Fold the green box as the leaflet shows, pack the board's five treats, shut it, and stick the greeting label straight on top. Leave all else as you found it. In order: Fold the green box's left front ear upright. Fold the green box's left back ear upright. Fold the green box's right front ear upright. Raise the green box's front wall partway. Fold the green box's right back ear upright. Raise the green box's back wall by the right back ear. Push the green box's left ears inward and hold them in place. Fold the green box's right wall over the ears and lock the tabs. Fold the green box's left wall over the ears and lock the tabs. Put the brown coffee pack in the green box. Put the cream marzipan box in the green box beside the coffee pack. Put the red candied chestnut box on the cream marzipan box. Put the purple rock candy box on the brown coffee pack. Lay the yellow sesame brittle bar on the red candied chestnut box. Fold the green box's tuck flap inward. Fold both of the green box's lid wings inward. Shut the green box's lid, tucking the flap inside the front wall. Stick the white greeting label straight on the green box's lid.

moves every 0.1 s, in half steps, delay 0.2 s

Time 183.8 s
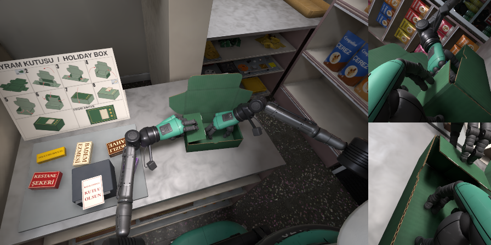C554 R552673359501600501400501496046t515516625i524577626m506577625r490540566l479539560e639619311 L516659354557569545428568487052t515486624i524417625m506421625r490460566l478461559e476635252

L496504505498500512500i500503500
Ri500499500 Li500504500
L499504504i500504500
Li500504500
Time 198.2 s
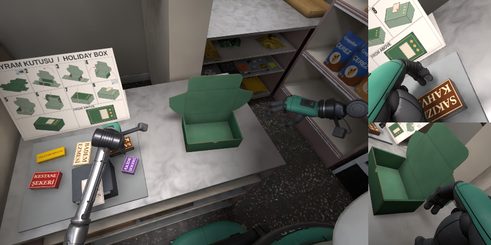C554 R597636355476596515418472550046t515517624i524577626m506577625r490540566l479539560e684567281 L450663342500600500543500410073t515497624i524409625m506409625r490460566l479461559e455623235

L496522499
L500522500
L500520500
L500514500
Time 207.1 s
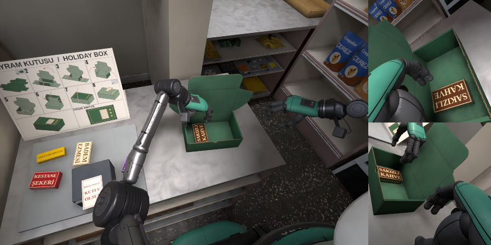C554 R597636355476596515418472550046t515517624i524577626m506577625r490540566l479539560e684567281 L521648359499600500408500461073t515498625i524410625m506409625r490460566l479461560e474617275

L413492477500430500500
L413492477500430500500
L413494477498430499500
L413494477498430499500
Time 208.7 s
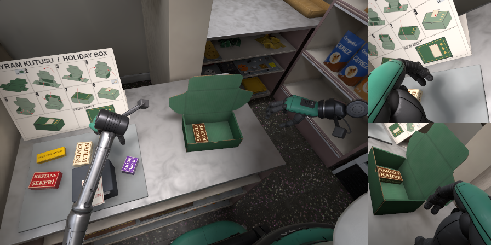C554 R597636355476596515418472550046t515517624i524577626m506577625r490540566l479539560e684567281 L449645340500600500573500432073t515498625i524410625m506409625r490460566l479461560e454621242

L414516480498432499500
L420528482497434501500e508494532
L434542484497444501500
L447554489498456499500
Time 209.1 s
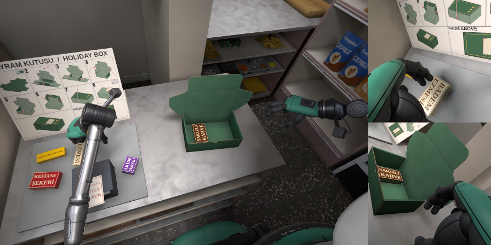C554 R597636355476596515418472550046t515517624i524577626m506577625r490540566l479539560e684567281 L431646336500600501597500474073t515498625i524410625m506409625r490460566l479461560e456621246

L459560490498464499500
L466558493500472500500
L482536496499484502500
L492514497499494502500
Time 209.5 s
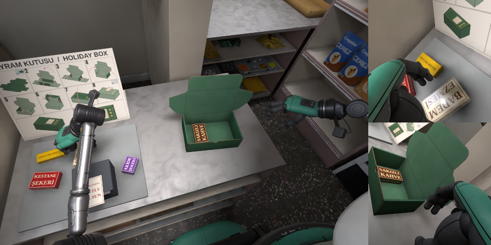C554 R597636355476596515418472550046t515517624i524577626m506577625r490540566l479539560e684567281 L419656333500600500600500508073t515498625i524410625m506409625r490460566l479461560e458621251

L500500500
hold
hold
hold
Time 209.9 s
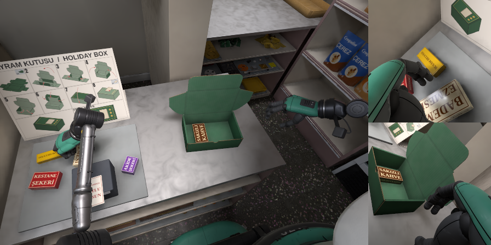C554 R597636355476596515418472550046t515517624i524577626m506577625r490540566l479539560e684567281 L416661332500600500599500515073t515498625i524410625m506409625r490460566l479461560e460622253

L501516503
L501532503
L501538503500502500500
L500530500
L500522500
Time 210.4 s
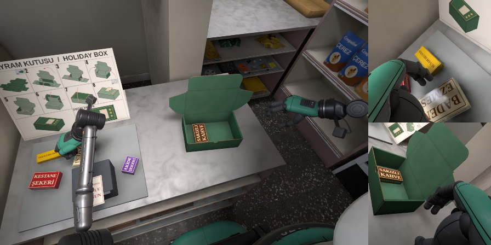C554 R597636355476596515418472550046t515517624i524577626m506577625r490540566l479539560e684567281 L417665333500600500599500515073t515498625i524410625m506409625r490460566l479461560e461623253

L500514500
L500508500
hold
hold
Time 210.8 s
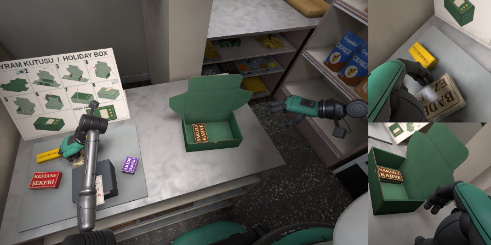C554 R597636355476596515418472550046t515517624i524577626m506577625r490540566l479539560e684567281 L416669333500600500599500514073t515498625i524410625m506409625r490460566l479461560e461624253

hold
Lt500495500i500505500m500506500
Lt500490500i500511500m500511500
Lt500489500i500512500m500512500
Lt500490500i500511500m500511500
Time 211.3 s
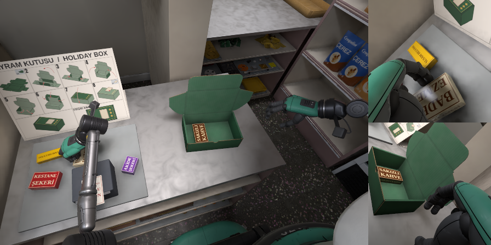C554 R597636355476596515418472550046t515517624i524577626m506577625r490540566l479539560e684567281 L416669333500600500599501514068t515495625i524412625m506412625r490460566l479461560e461624253

Lt500492500i500505500m500505500
Lt500499500i500501500m500501500
Lt501493499i499502499m500502499r500500498l500500498
Lt501487498i499505499m500505498r500500497
Lt501486498i499506499m500506498l500500497
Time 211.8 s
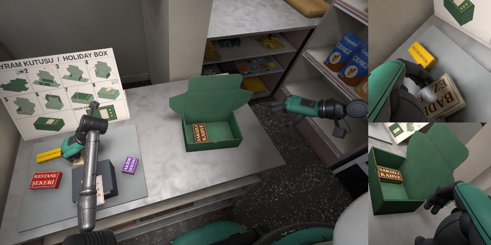C554 R597636355476596515418472550046t515517624i524577626m506577625r490540566l479539560e684567281 L416669333500600500599501514052t515488625i524421626m506421626r490460566l479461560e461624253

Lt501485498i499509499m500509498r500500497
Lr500500497l501500498
Ll501499498
Lt500485498r500500497l500499498
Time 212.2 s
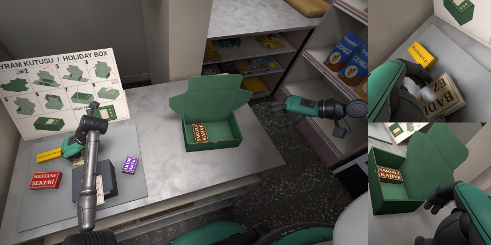C554 R597636355476596515418472550046t515517624i524577626m506577625r490540566l479539560e684567281 L416669333500600500599501514050t515487624i524422625m506422625r491460563l479461557e461624253

L500486500
L501464498i500508499r499500497l500500498
L501436498
L500410500r500499498l500499498
L514402503500514500500e475476498
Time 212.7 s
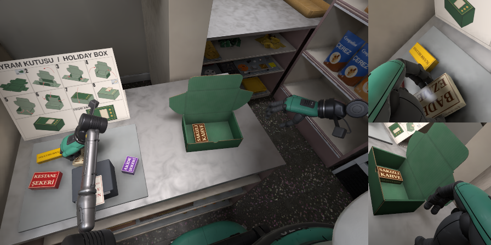C554 R597636355476596515418472550046t515517624i524577626m506577625r490540566l479539560e684567281 L417666333500600500599500514050t515487624i524422625m506422625r490460559l479460554e461623253

L537412508500536500500
L560440510498556499500r499499499l500499499
L571470513498568499500
L577492515500572500500
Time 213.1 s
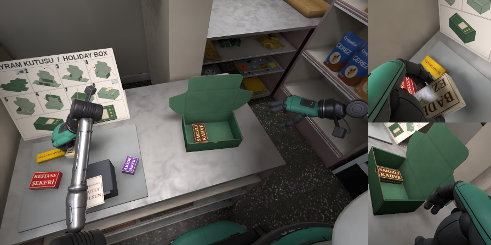C554 R597636355476596515418472550046t515517624i524577626m506577625r490540566l479539560e684567281 L420649334499600500600501503050t515487624i524422625m506422625r491459557l478459552e457620251

L579500516501574498500r500498499
L579500516501574498500
L579502516501574498500e487496468
L577502515501572498500e487492475
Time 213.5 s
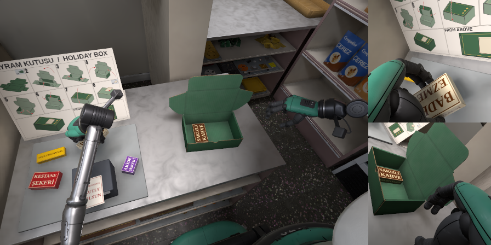C554 R597636355476596515418472550046t515517624i524577626m506577625r490540566l479539560e684567281 L435645337499600500590501456050t515487624i524422625m506422625r490458556l478458551e454621244

L577502517501572498500
L577502517501574498500
L579502516500574500500
L577500515503572499500
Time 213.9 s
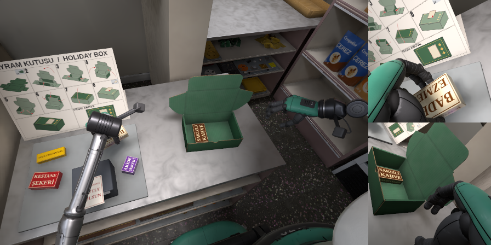C554 R597636355476596515418472550046t515517624i524577626m506577625r490540566l479539560e684567281 L450645340500600499557500418050t515487624i524422625m506422625r490457556l478458551e452620239

L577500515503572499500
L577502517501574498500
L578500518501574498500
L584502520501574498500
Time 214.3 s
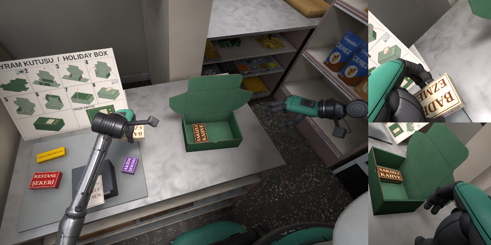C554 R597636355476596515418472550046t515517624i524577626m506577625r490540566l479539560e684567281 L466645343499600500509500400050t515487624i524422625m506422625r490457556l478458551e452619239

L590502522503572499500
L595502523503570499500
L602502523501564498500
L606504525500554500500
